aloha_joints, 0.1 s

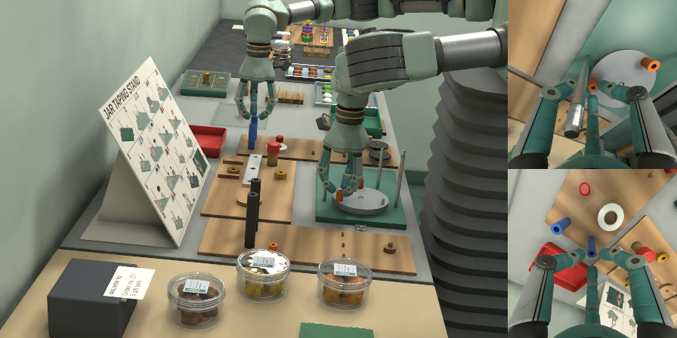R joints 81 29 -91 61 -124 98 82, 624 -250 886, 0 1 -100, -17 98 1, 25, tips 0 -21 147, 18 10 147, -18 10 147. L joints 86 24 -112 114 -128 84 -45, 406 80 844, 0 0 -100, -39 -92 0, 20, tips 0 18 146, 16 -9 146, -15 -8 147. Torso joints 396. Base. Camera 496 1540 1462, 6 -92 -38, -99 -9 6
[1.493, 0.425, -1.947, 1.986, -2.237, 1.458, -0.779, 0.14, 0.000, 0.018, 0.146, 0.016, -0.009, 0.146, -0.015, -0.008, 0.147, 1.416, 0.513, -1.585, 1.062, -2.163, 1.702, 1.431, 0.18, 0.000, -0.021, 0.147, 0.018, 0.010, 0.147, -0.018, 0.010, 0.147, 0.396, 0.000, 0.000, 0.000]

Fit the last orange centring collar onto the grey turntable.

[1.552, 0.520, -1.944, 2.049, -2.198, 1.471, -0.826, 0.17, 0.000, 0.019, 0.146, 0.016, -0.009, 0.147, -0.018, -0.010, 0.147, 1.416, 0.514, -1.585, 1.063, -2.163, 1.702, 1.433, 0.18, 0.000, -0.021, 0.147, 0.018, 0.010, 0.146, -0.018, 0.010, 0.146, 0.396, 0.000, 0.000, 0.000]
